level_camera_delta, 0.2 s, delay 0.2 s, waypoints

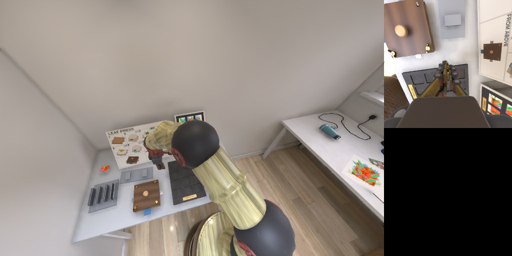R -201 803 396, 0 100 1, -15 -1 99, 2. Base. Camera 924, 0 73 68, 100 0 0

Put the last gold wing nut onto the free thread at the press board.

R440512464500466500498 B501500500
